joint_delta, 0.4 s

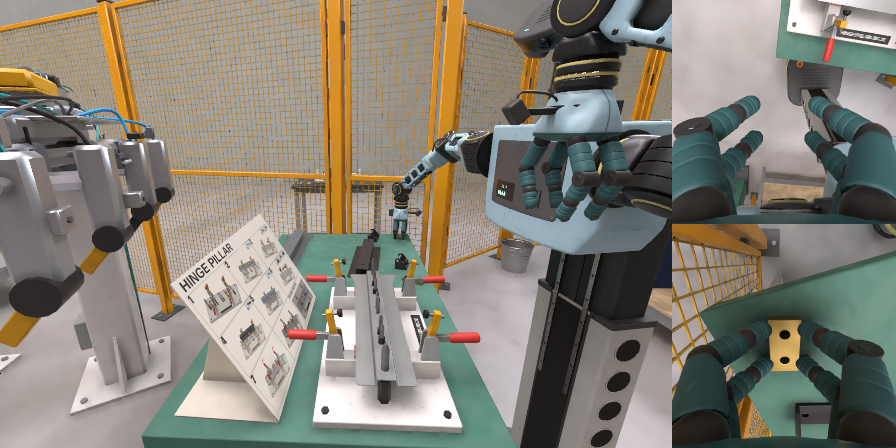R joints 69 105 -122 62 -53 49 56, 130 -723 14, 0 0 -100, 42 91 0, 21, tips 19 -18 129, 19 19 131, -19 19 131, -19 -18 130. L joints 117 75 -68 139 -46 113 -17, 242 236 391, 0 0 -100, -4 -100 0, 41, tips 19 29 131, 19 -28 131, -19 -28 131, -19 28 131. Torso joints 750. Base. Camera 572 589 487, -11 -95 -29, -99 12 -2

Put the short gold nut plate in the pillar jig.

R448576636615393543566485t500528485i500456469m500456468r500542470 L500503500501500501498501t500500500i500500500m500500500r500500500 B500500500
